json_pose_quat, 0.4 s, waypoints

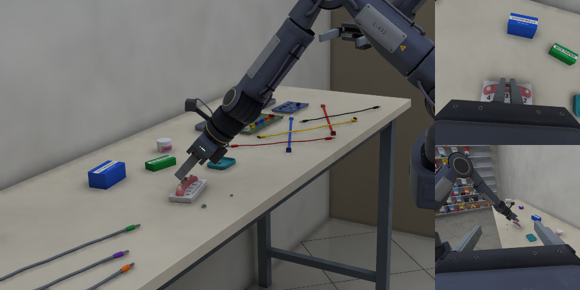R 401 -138 296, 37 93 -7, 93 -37 0, 110. L 651 301 53, 66 10 -75, 15 -99 0, 9. Camera -107 1685 620, 41 -86 -30, -91 -42 -4
{"right": {"position": [0.401, -0.138, 0.296], "rotation": [0.384, -0.606, -0.410, -0.563], "gripper": 0.110}, "left": {"position": [0.651, 0.301, 0.053], "rotation": [0.027, -0.932, -0.070, -0.356], "gripper": 0.009}}

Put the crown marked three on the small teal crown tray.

{"right": {"rotation": [0.384, -0.606, -0.410, -0.564]}, "left": {"position": [0.651, 0.300, 0.059], "rotation": [0.027, -0.932, -0.069, -0.356], "gripper": 0.000}}
